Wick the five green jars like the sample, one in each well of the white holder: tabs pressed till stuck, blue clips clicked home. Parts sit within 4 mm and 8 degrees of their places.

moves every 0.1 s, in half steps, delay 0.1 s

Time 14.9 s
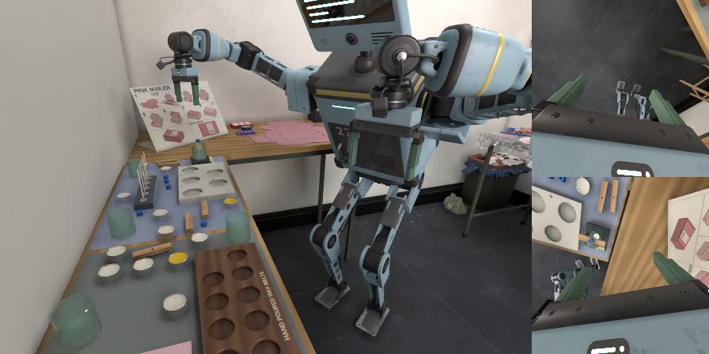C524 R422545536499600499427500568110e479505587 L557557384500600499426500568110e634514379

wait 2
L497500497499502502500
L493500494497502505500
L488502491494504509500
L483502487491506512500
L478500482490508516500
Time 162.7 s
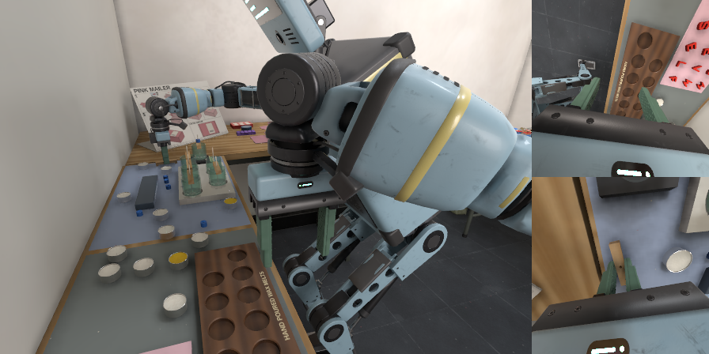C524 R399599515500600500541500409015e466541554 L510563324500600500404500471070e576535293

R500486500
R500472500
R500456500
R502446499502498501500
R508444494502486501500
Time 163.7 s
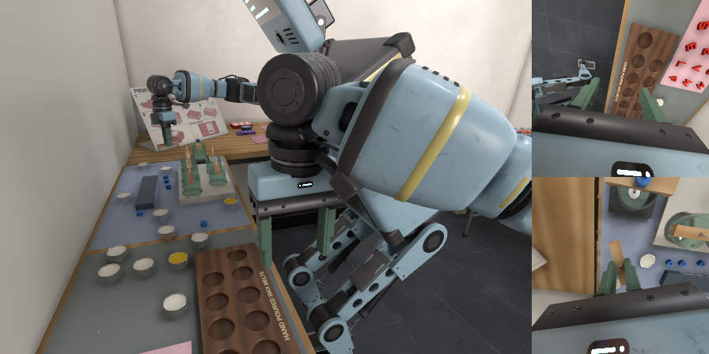C524 R409578509499600500569501428015e468536556 L510563324500600500404500471070e576535293

R547474471501466498500
R549474472501464498500
R549476472500466500500e508486508
R549478470498466499500
R549480470499466498500
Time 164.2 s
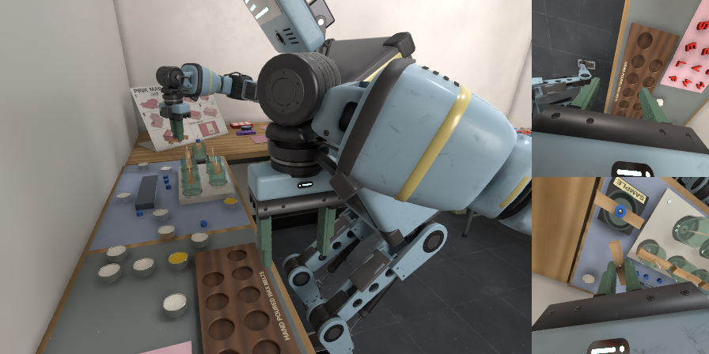C524 R421572502499600500587501451015e471534559 L510563324500600500404500471070e576535293

R549482470501466498500
R549482470500466500500
R551482470498464499500
R551484470499464498500
R552486468501466498500
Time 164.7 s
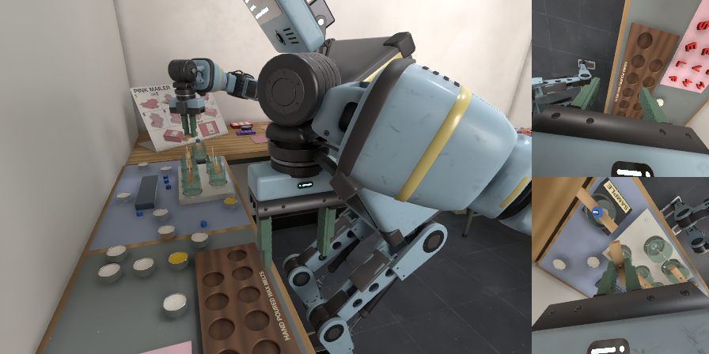C524 R435567494500600500598500482015e472532559 L510563324500600500404500471070e576535293

R552490468500466500500
R552492468500466500500
R551496470501466498500
R551502470499466498500
R542512474498464499500e495498495
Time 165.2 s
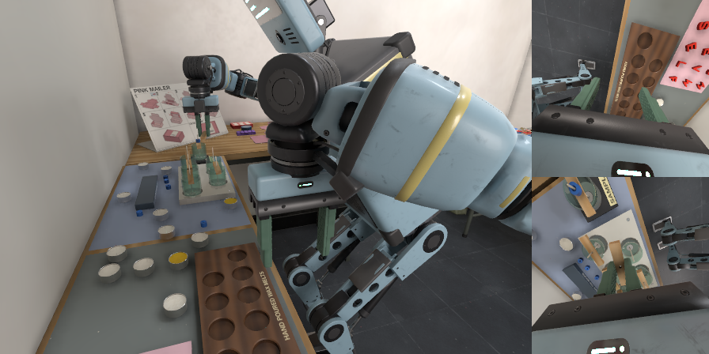C524 R449565486500600500599500514015e470532557 L510563324500600500404500471070e576535293

R532520482500468500500e497498497
R517520490500480500500
R505516497
hold
hold
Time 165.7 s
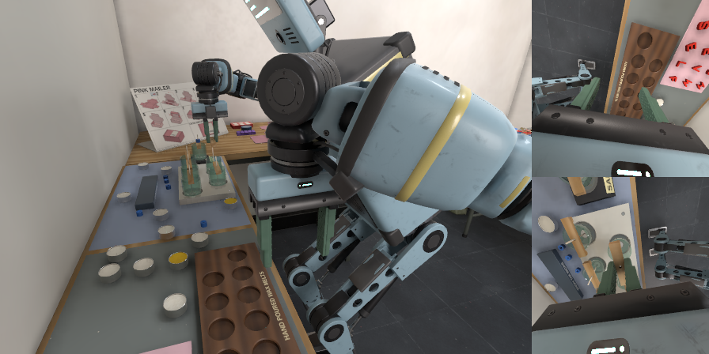C524 R453570483500600500595500530015e469532557 L510563324500600500404500471070e576535293

hold
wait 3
R498506499
R498512501
R498520501
R500526500
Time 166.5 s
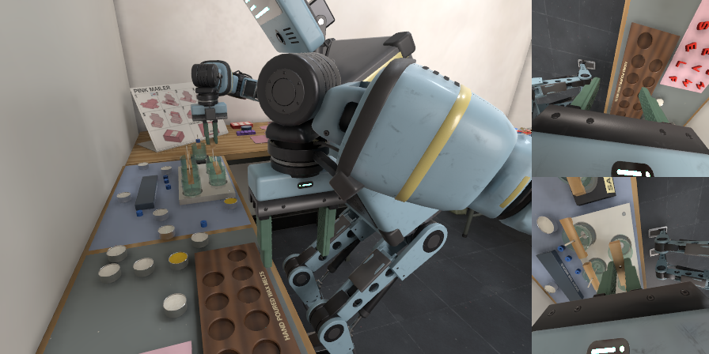C524 R453572483500600500596500529015e470533557 L510563324500600500404500471070e576535293

R500536500
R500542500
R500540500
R500534500
R502524501
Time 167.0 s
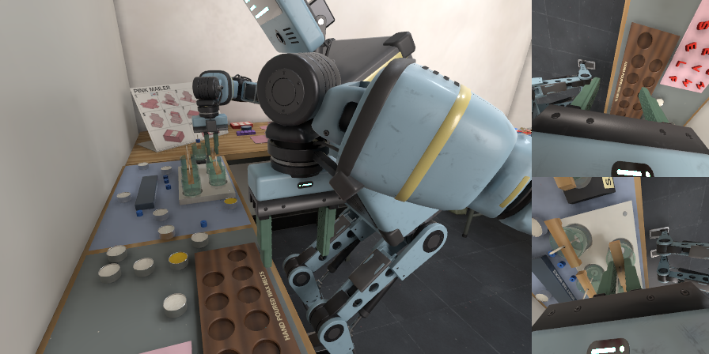C524 R453582483500600500596500529015e470537558 L510563324500600500404500471070e576535293

R500516500
R500510500
R500506500
hold
hold
R500500500
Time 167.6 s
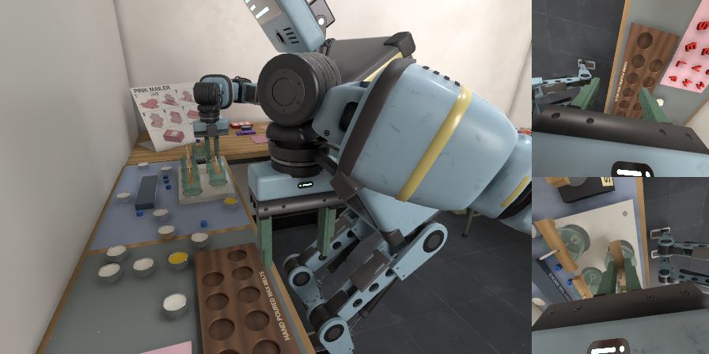C524 R453584483500600500596500529015e470538558 L510563324500600500404500471070e576535293

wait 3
R500500500500500500510
R500500500500500500507
hold
hold
R500492500
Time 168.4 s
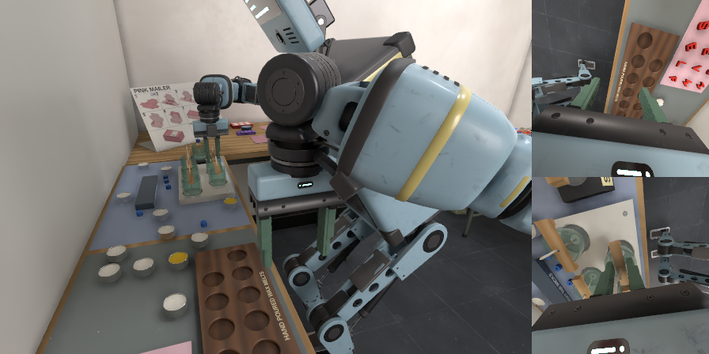C524 R453584483500600500596500529022e470538558 L510563324500600500404500471070e576535293

R500474500
R500450500501500498500
R500426500
R486424496
R457452484
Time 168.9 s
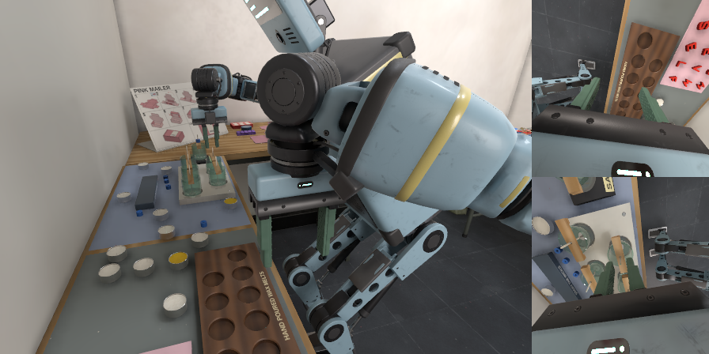C524 R452570483500600500596500529022e469533556 L510563324500600500404500471070e576535293

R430484475500502500500e464488464
R416516472
R416536472
R418548472
R420554473
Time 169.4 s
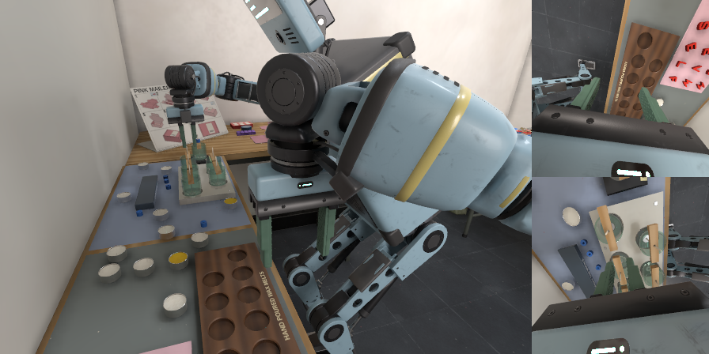C524 R431574476501600500596499529022e459534546 L510563324500600500404500471070e576535293

R422560473
R432564476
R447562482e481518470
R464554488e489514480
R481540495
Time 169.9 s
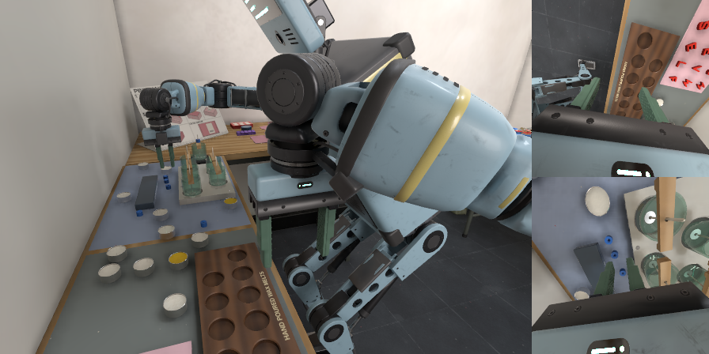C524 R415589470501600500596499528022e453540536 L510563323500600500404500471070e576535293

R494526498
hold
hold
R500500500
hold
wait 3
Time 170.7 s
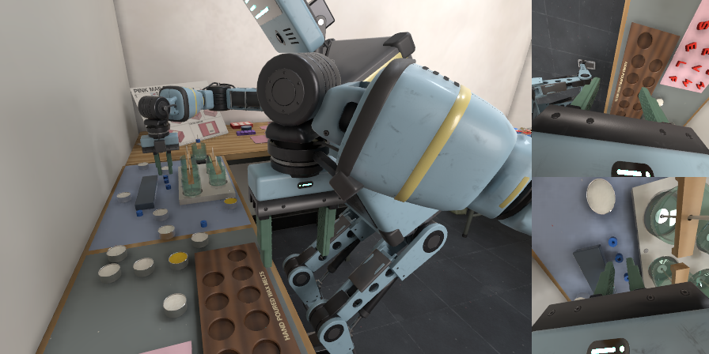C524 R414592470500600500596500528022e453541536 L510563324500600500404500471070e576535293

hold
R498510499
R498520499
R498528499
R500532500
R500526500
R500516500
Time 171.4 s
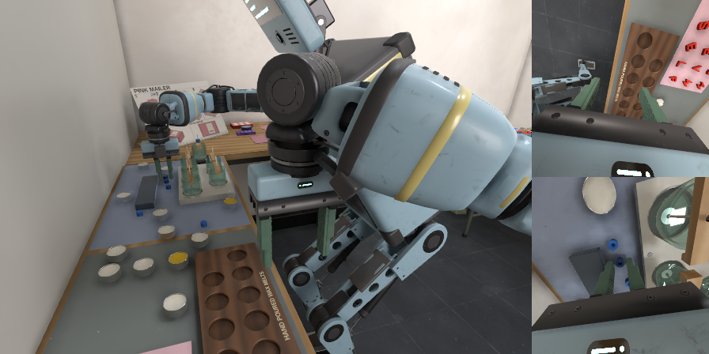C524 R414599470500600500596500528022e453544536 L510563324500600500404500471070e576535293

R500508500
hold
hold
R500500500500500500485
hold
hold
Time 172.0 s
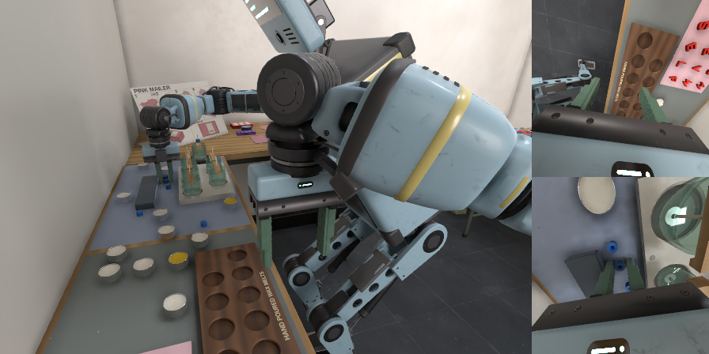C524 R414600470500600500596500528016e453544536 L510563324500600500404500471070e576535293

hold
R500496500
R500476500
R502448501
R512424503
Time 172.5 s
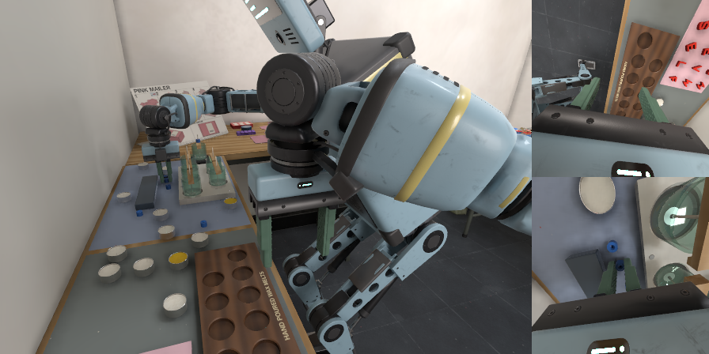C524 R414597470500600500596500528015e453542536 L510563324500600500404500471070e576535293

R525408509
R543406516e515456523
R560412522
R576426526
R587442529
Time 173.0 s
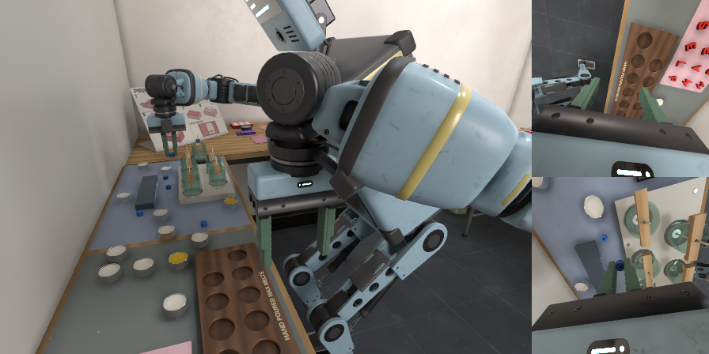C524 R425573474500600500596500529015e458533544 L510563324500600500404500471070e576534293

R597458532
R599474534
R589498532
R570516525
R542526513
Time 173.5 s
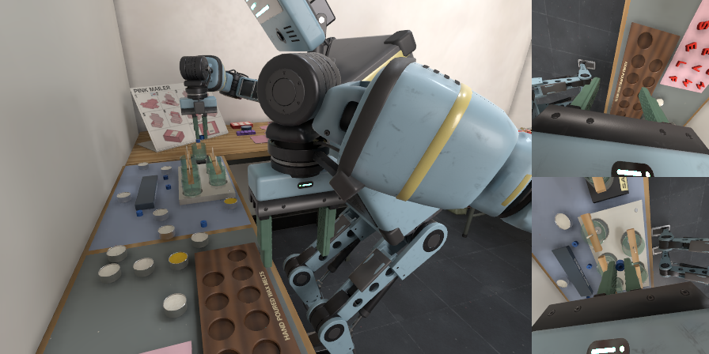C524 R449566482499600500596501529015e468532555 L510563324500600500404500471070e576534293

R517526505
R504516501502498501500
R500506500
R500500500500500500500
R500500500
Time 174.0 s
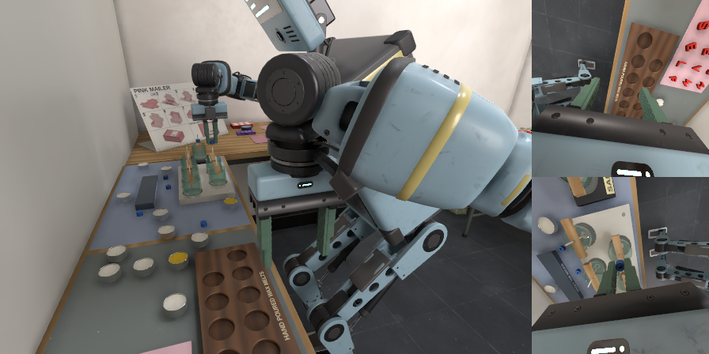C524 R453571483500600501596500529015e469534556 L510563323500600500404500471070e576534293

hold
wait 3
R499506498
R499512498e500496500
R498520499
R500526500
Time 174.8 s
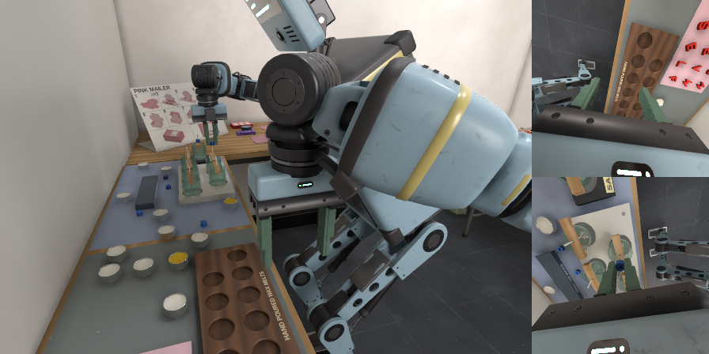C524 R453572483500600501596500529015e469534557 L510563324500600500404500471070e576534293

R500536500
R500538500
R500530500
R500520500
R500514500
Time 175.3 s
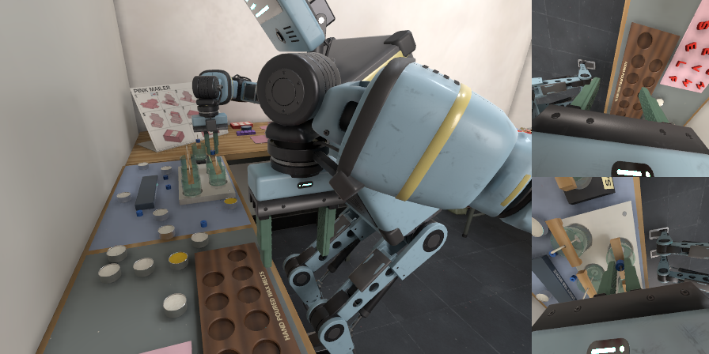C524 R453581483500600500596500529015e470537557 L510563324500600500404500471070e576534293

R500510500
hold
hold
R498500499
hold
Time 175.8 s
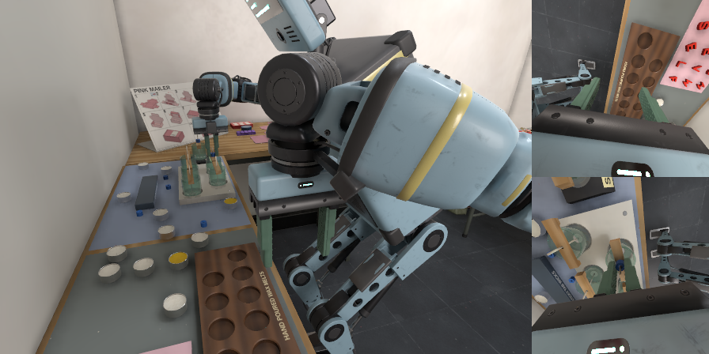C524 R453581483500600500596500529015e470537557 L510563324500600500404499471070e576534293

hold
hold
hold
R500500500500500500510
R500500500500500500505
hold
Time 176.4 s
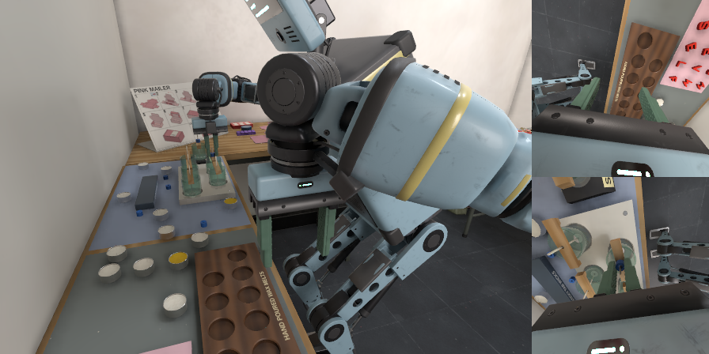C524 R452582483500600500596500529025e470537557 L510563324500600500404500471070e576534293

hold
R500496500499500502500
R500484500499500504500
R500478500
R502482501501500498500
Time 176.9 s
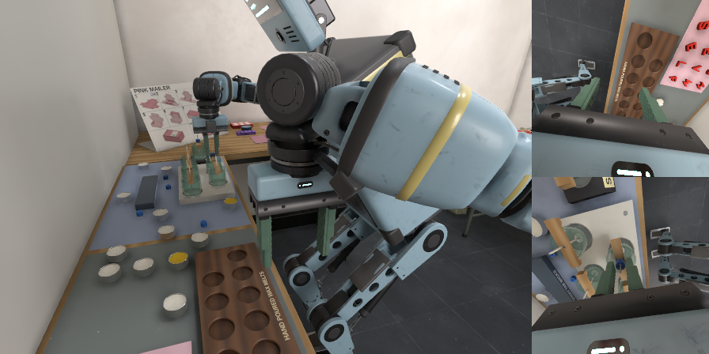C524 R452579483498600500596502529020e470536557 L510563324500600500404500471070e576534293

R502490501501500496500
hold
hold
hold
R500500500500500500480
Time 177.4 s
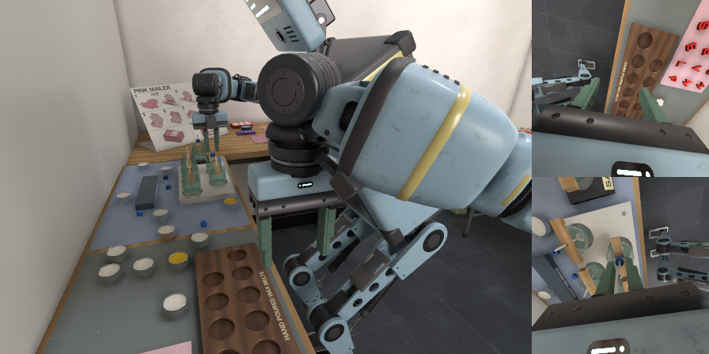C524 R453578483500600500596500529020e469536557 L510563324500600500404500471070e576534293

hold
hold
hold
R500502500
R500506500
R500506500
R500504500
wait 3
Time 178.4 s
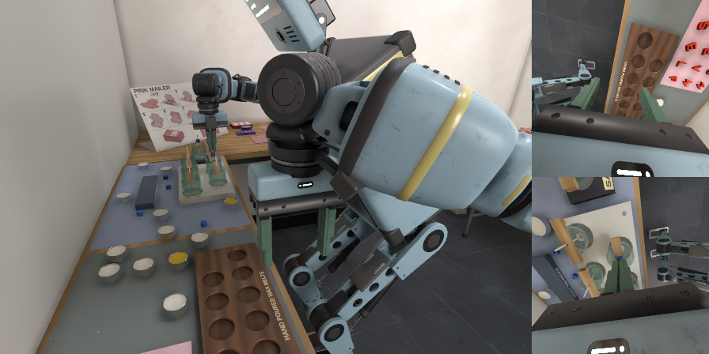C524 R453578483500600500596500529001e469536557 L510563324500600500404500471070e576534293

hold
hold
R500502500
hold
hold
R500500500500500500519
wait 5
R498498499499500504500
R498496499498500506500
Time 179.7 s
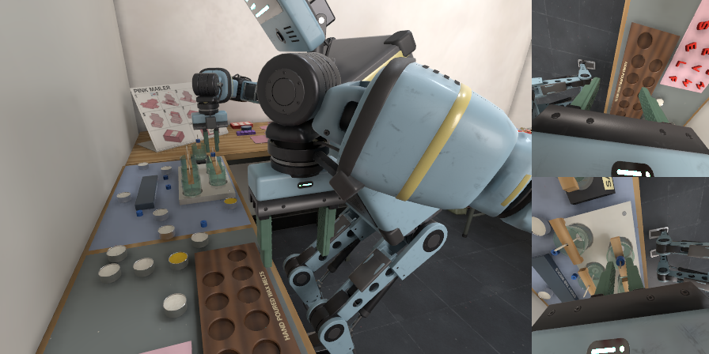C524 R453578483500600500596500529020e469536557 L510563324500600500404500471070e576534293

R500498500499500502500
R502502501501500496500
R502504501502500494500
hold
R500500500
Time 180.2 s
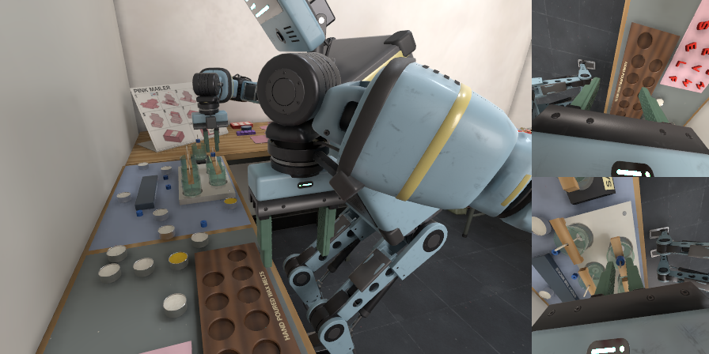C524 R453578483500600500596500529020e469536557 L510563324500600500404500471070e576534293

hold
hold
R498498499499500504500
R498496499498500508500
R500498500499500502500
R502502501501500496500
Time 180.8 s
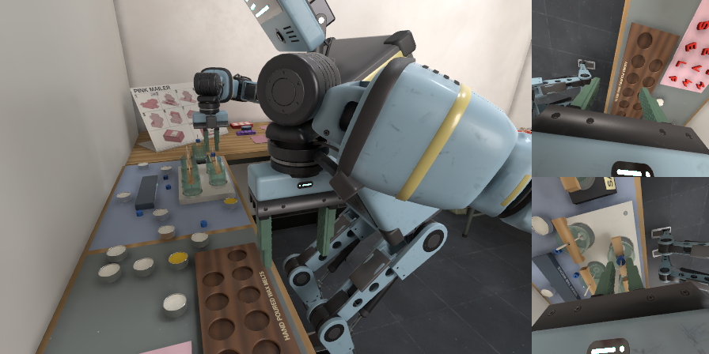C524 R453577483497600500596502529020e470536557 L510563324500600500404500471070e576534293

R500504500
R500502500501500498500
hold
hold
R500500500500500500480
hold
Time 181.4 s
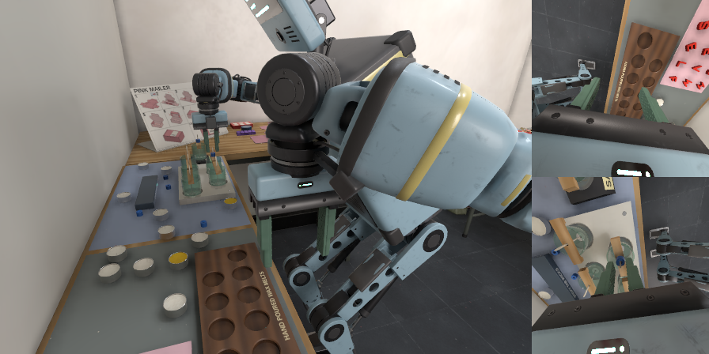C524 R453578483500600500596500529020e469536557 L510563324500600500404500471070e576534293

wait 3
R500504500
R500506500
R500504500
R500502500
hold
hold
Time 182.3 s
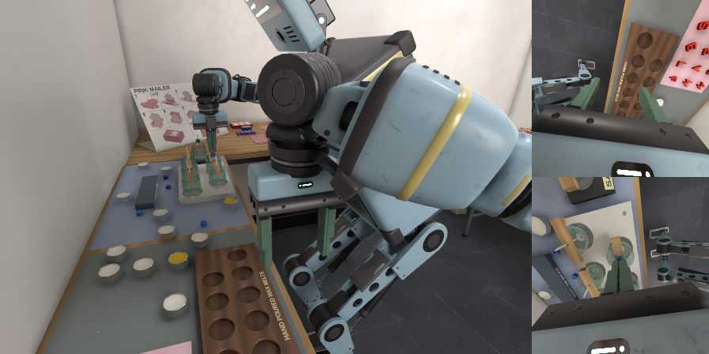C524 R453578483499600500596500529001e469536557 L510563324500600500404500471070e576534293

R500502500500500500519
hold
hold
hold
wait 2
R500476500
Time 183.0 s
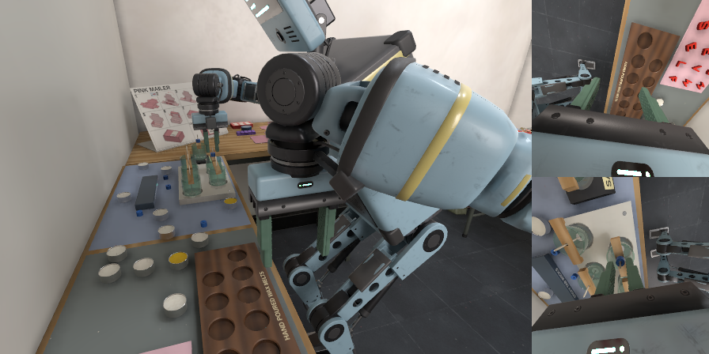C524 R453578483499600500596500529020e469536557 L510563324500600500404500471070e576534293

R496452501500500500503
R472442497
R442450493e477478477
R418484489
R406518488
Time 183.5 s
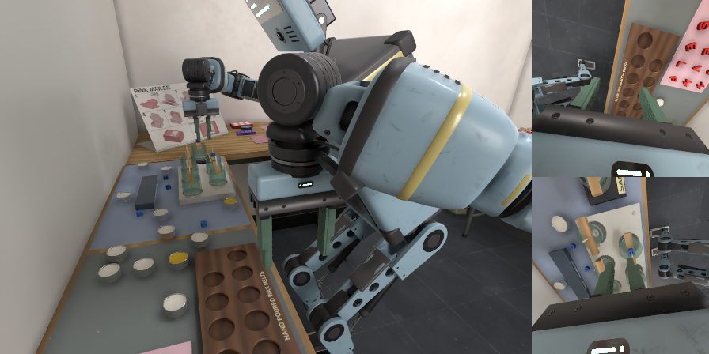C524 R442567482500600500596500529023e465532552 L510563323500600500404500471070e576534293

R404542489
R407554490500500500500
R412564489
R418570491e477520469
R434568493
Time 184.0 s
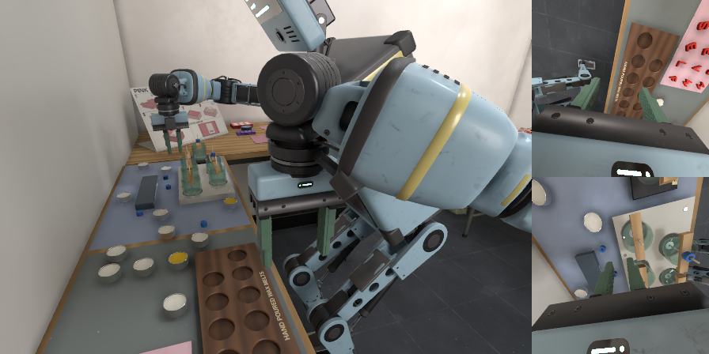C524 R418581478501600500596499529023e458537543 L510563324500600500404500471070e576534293

R452564495
R474550497
R490534499
R498516499
hold
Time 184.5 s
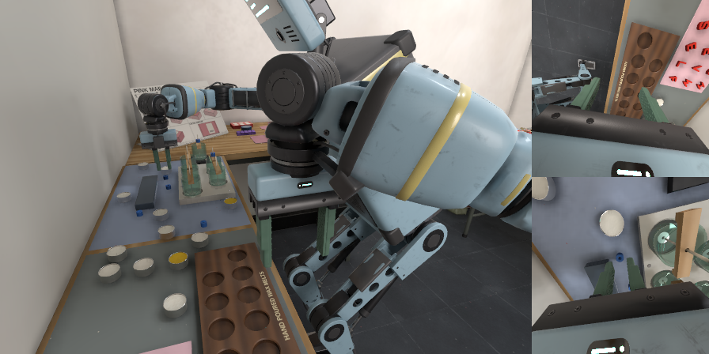C524 R411592478500600500596500529023e456542540 L510563324500600500404500471070e576534293

hold
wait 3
R500510500
R500520500
R500532500
R500534500
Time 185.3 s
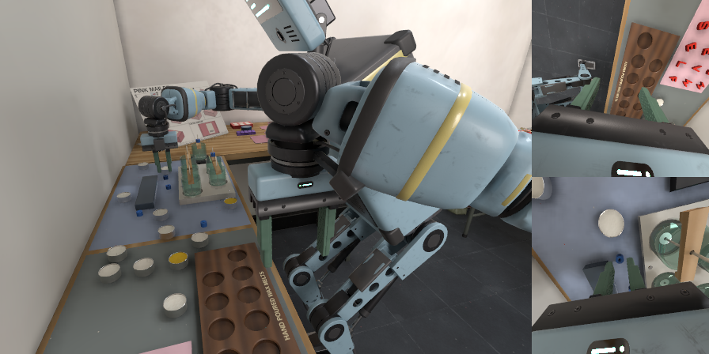C524 R411595478500600500596500529023e456543540 L510563324500600500404500471070e576534293

R500528500
R500518500
hold
hold
hold
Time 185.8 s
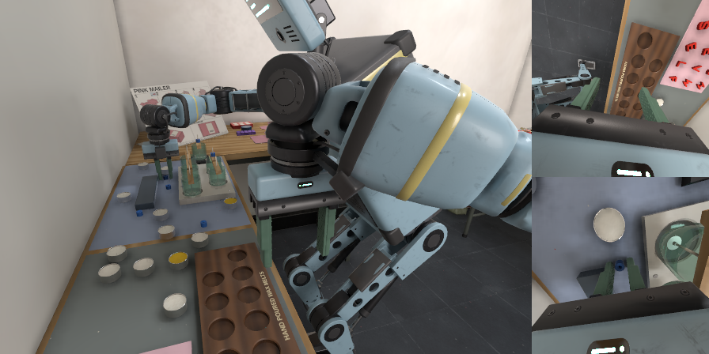C524 R411600478500600500596500529023e456545540 L510563324500600500404500471070e576534293

R500500500500500500484
hold
hold
hold
R500488500
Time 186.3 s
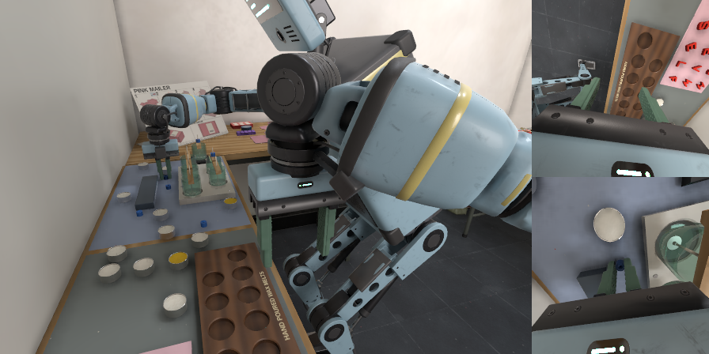C524 R411600478500600500596500529015e456545540 L510563324500600500404500471070e576534293

R500468500
R504446501
R509428504
R520420511
R534420521e516464525
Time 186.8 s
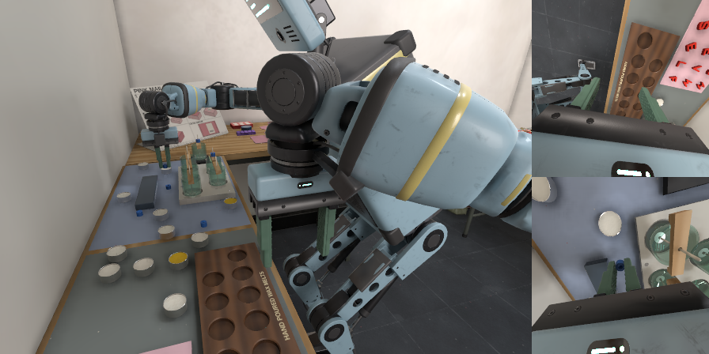C524 R413585479500600500596500529015e457540542 L510563323500600500404500471070e576534293

R546426529
R554432531498502499500
R556446531
R551464532501500498500
R539486525
